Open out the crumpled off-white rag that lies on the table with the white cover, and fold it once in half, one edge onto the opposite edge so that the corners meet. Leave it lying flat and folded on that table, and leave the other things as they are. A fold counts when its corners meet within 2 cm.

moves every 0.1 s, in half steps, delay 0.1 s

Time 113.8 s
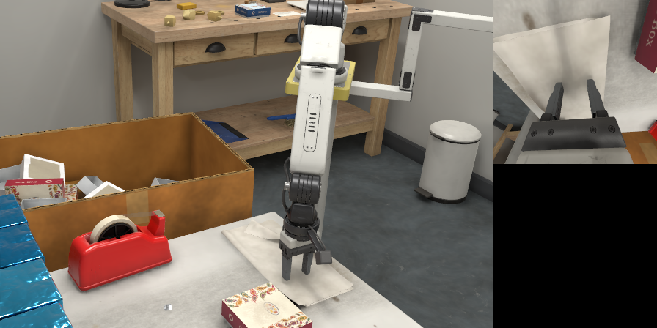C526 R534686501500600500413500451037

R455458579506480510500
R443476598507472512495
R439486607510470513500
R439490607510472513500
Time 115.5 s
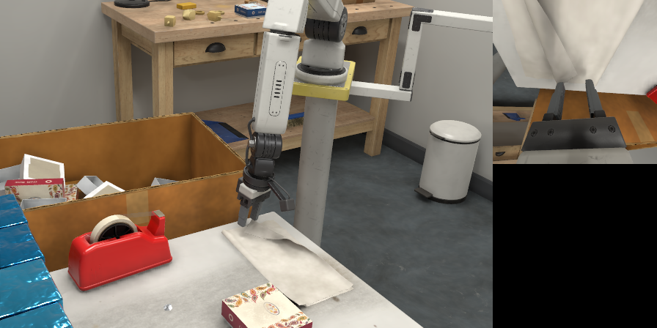C526 R510684543486599505435495424033

R501524497
R500516500
R500512500500500500492
R504508502
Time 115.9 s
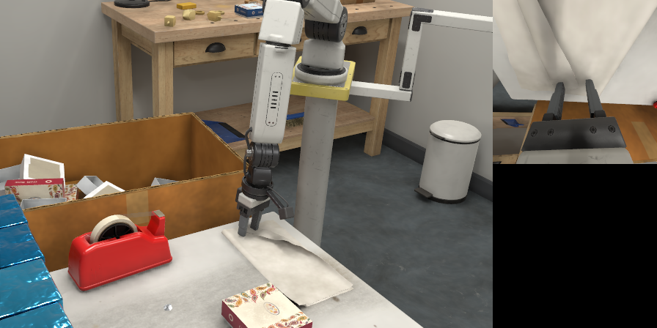C526 R510689543488599503435494424033

R506506506500500500487
R507506507
R506506506500500500492
R507506507
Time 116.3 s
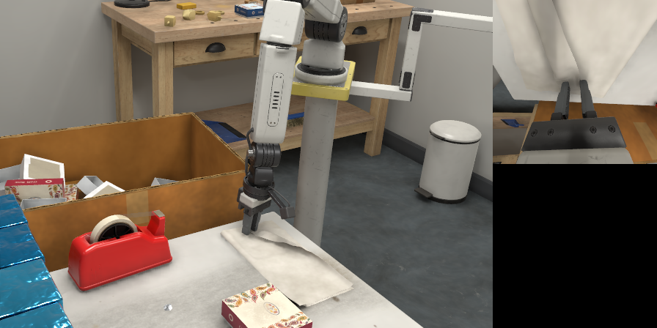C526 R511690544489599503435495424009

R506506506500500500495
R508506509
R506506510
hold
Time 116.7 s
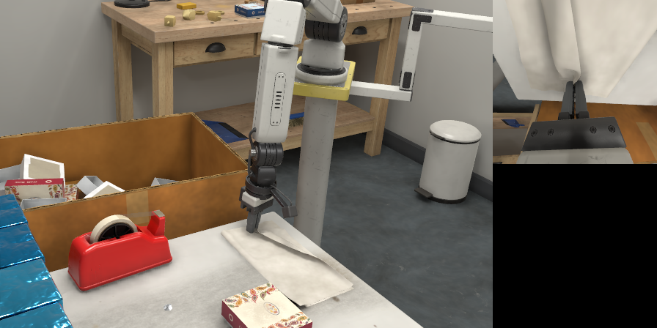C526 R513690545489599503435495424002

hold
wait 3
R506486506507500503500
R512464509514500503500
R522446513516500507500
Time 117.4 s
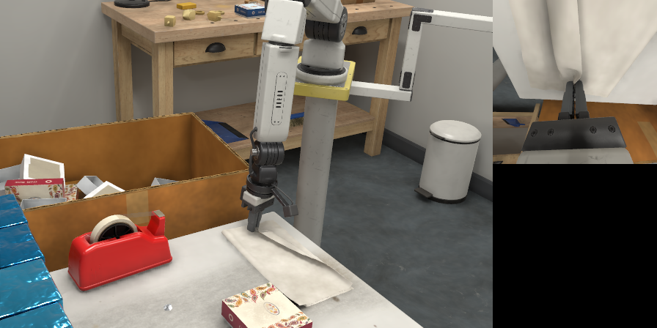C526 R513689546488599504435495424002

R533446520517498508500
R537482526513496511500
R532524530511496510500
R522546524507496507500
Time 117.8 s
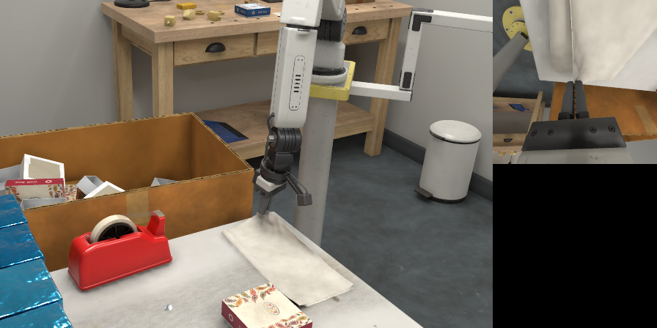C526 R519680550482597515436500423002

R511544514
R506528506500500500500
hold
hold
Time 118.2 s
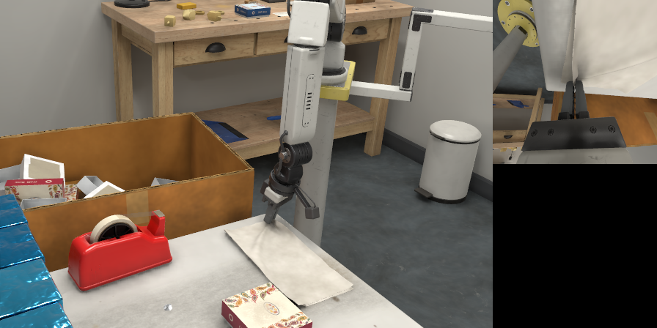C526 R522688553478596518437500422002

hold
hold
R503500505500500500514
R509500511500500500528
R513500513
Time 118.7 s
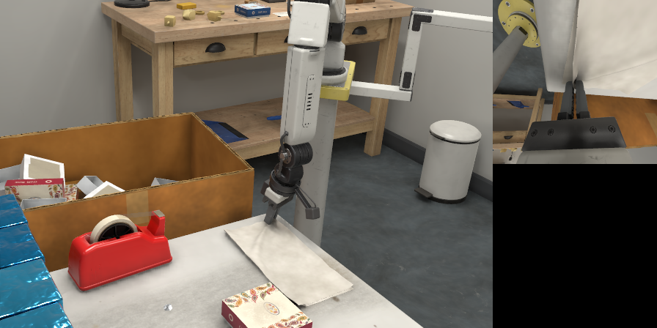C526 R523688554479596517437500422014

R511496514500500500507
R514486515
R516472514500500500508
R512450504
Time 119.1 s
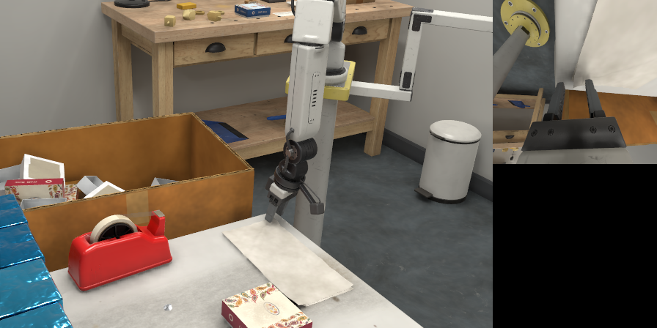C526 R526686557479596517437500422039

R507432493500500500504
R502428480497502495500
R497436472492506491504
R493440469491508489500
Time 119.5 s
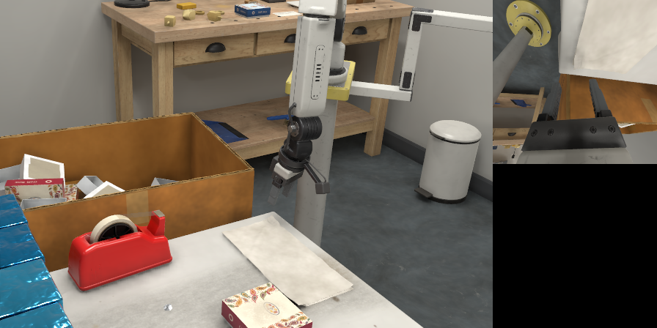C526 R527672554481597516436500423048

R492442467491508489500
R495448468492506491500
R495460477493504493500
R497478488
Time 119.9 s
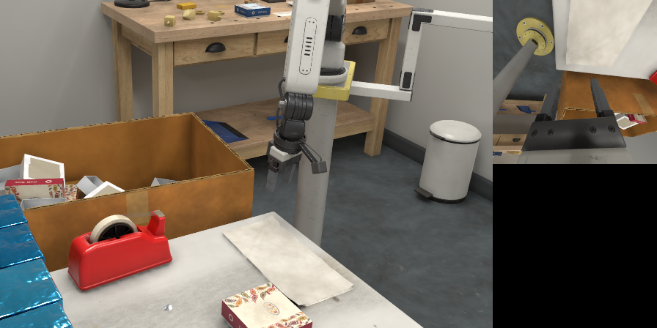C526 R526661548489599510432500426048

R500492496499500498503
hold
hold
hold
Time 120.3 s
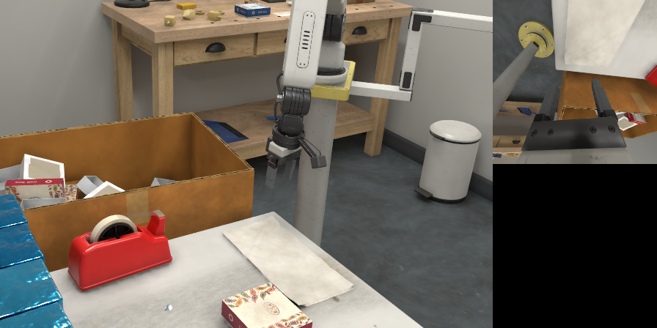C526 R526659547490599509432500427051

hold
hold
hold
hold
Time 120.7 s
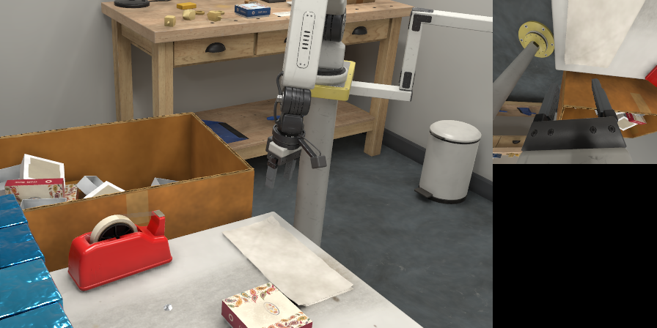C526 R526659547490599509432500427051

hold
hold
hold
hold
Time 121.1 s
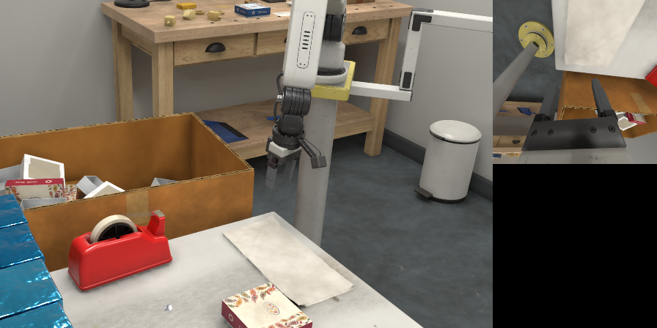C526 R526659547490599509432500427051

done
